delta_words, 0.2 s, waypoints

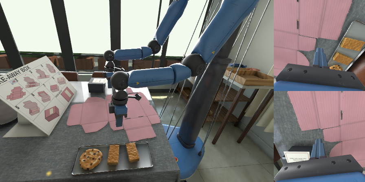R -171 428 826, -2 100 -1, 29 0 -96, 0. L -57 427 446, -3 100 -1, 29 0 -96, 0. Base. Camera 489, 3 48 88, 100 -7 0

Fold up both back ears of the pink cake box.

R left 2 down 35 near 2 tipright 1 L left 2 down 35 tipright 1
